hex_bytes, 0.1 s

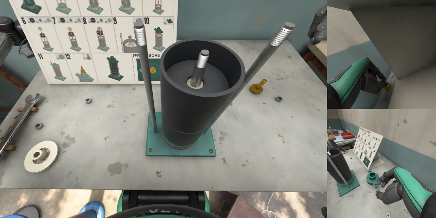R 292 130 215, -45 84 -30, -57 -1 82, 16, tips 16 31 124, 24 62 126, 6 63 125, -10 40 66, -21 39 60. L -301 296 511, 55 71 43, -70 68 -22, 0, tips 14 -38 123, 18 -49 125, 7 -44 68, -10 -41 61, -22 -40 55. Base. Head 0 45. Camera 326, 0 86 50, 100 0 0

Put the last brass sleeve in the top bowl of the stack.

800800800800800800D578008008008008008008008008008008008008008008007FC7F37F5800800800FE7800800800800800800800800800800800800800800800800800800800800
